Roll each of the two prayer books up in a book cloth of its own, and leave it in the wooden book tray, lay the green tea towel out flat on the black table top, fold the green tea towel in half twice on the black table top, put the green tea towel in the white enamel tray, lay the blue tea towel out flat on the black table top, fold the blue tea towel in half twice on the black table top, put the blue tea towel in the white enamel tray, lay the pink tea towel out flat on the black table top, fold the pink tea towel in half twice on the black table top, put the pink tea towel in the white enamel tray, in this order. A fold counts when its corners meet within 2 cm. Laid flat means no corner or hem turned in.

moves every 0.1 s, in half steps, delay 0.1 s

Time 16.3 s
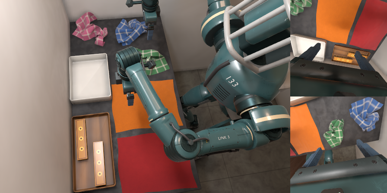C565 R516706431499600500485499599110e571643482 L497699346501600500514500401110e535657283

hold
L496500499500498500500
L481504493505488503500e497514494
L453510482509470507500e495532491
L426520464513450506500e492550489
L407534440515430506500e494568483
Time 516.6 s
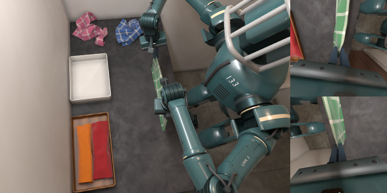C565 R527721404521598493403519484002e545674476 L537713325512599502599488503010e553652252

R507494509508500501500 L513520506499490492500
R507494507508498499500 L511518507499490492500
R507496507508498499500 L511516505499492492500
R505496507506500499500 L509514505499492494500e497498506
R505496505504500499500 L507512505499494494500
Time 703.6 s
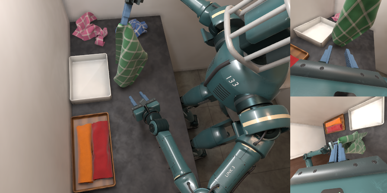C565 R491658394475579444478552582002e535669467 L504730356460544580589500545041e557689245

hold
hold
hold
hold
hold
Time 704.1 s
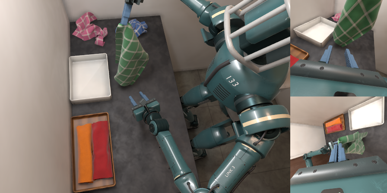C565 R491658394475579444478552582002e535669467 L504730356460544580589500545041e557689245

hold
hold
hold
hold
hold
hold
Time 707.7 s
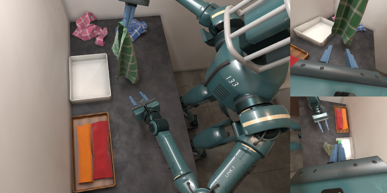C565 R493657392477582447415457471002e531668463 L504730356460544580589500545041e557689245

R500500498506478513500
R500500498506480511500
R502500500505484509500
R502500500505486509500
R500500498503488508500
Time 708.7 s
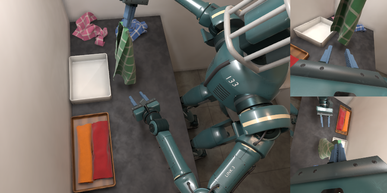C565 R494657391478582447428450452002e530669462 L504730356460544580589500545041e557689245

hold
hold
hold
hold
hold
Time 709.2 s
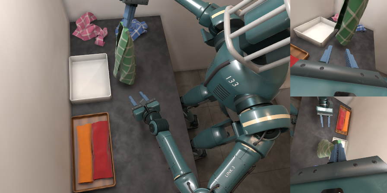C565 R494657391478582447428450452002e530669462 L504730356460544580589500545041e557689245

hold
hold
hold
hold
hold
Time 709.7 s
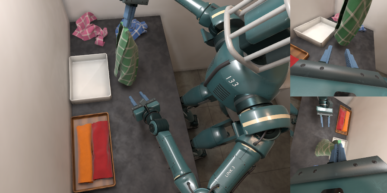C565 R494657391478582447428450452002e530669462 L504730356460544580589500545041e557689245

hold
hold
hold
hold
hold
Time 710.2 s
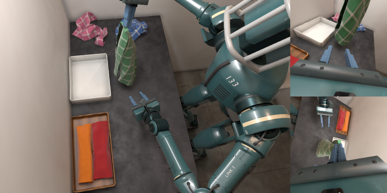C565 R494657391478582447428450452002e530669462 L504730356460544580589500545041e557689245

hold
hold
hold
hold
hold
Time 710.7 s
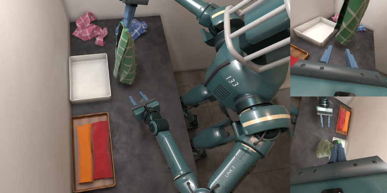C565 R494657391478582447428450452002e530669462 L504730356460544580589500545041e557689245

hold
hold
hold
hold
hold
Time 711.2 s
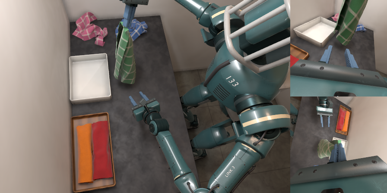C565 R494657391478582447428450452002e530669462 L504730356460544580589500545041e557689245

hold
hold
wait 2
L493502507
L486504516502500502497
L481506523
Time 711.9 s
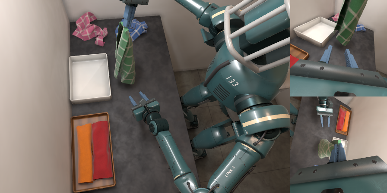C565 R494657391478582447428450452002e530669462 L503731357460543580589500545041e555690246

L477508525502498502496
L472510530502498502500e478516529
L470510532504498501500
L468508535504498501500
L466512535504498501496
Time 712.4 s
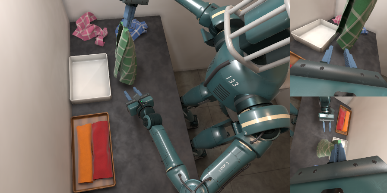C565 R494657391478582447428450452002e530669462 L495733366458540581589500546036e550695255

L466512535505498503500
L468510535
L468510535502498502500
L470510532504498501497
L474510528
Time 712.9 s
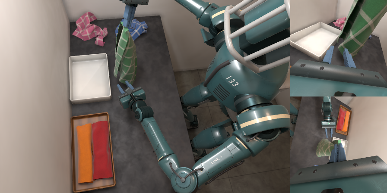C565 R494657391478582447428450452002e530669462 L487736375456537582588500547029e544700265

L477508525502500502500
L483506521502500502500
L488504514
L493502507
hold
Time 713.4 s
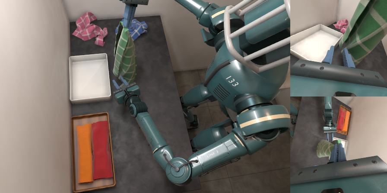C565 R494657391478582447428450452002e530669462 L482738380456535583588500547029e541700271

hold
hold
hold
hold
hold
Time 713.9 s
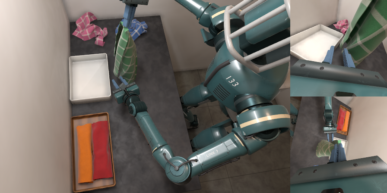C565 R494657391478582447428450452002e530669462 L482738380456535583588500547029e541700271

hold
hold
hold
hold
hold
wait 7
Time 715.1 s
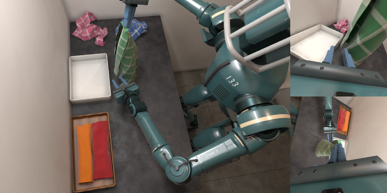C565 R494657391478582447428450452002e530669462 L482738380456535583588500547029e541700271

hold
hold
hold
hold
hold
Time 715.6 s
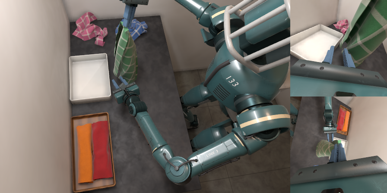C565 R494657391478582447428450452002e530669462 L482738380456535583588500547029e541700271

L501500504
L501500506500500500497
L503502510
L504502512
L504502512
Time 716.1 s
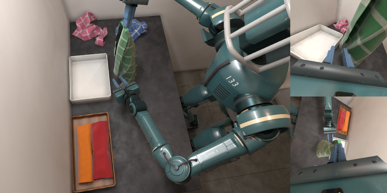C565 R494657391478582447428450452002e530669462 L482738382456535583588500547026e542702272

L502502512
L498504514
L494506515
L492506517
L490508517
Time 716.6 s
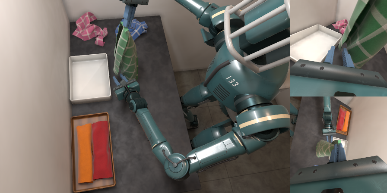C565 R494657391478582447428450452002e530669462 L482739386456535583588500547026e541703276

L488508518
L490506516
L492506513
L493506509
L495502505
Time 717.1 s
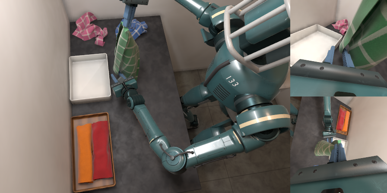C565 R494657391478582447428450452002e530669462 L479741390456535583588500547026e539703281

hold
hold
hold
hold
hold
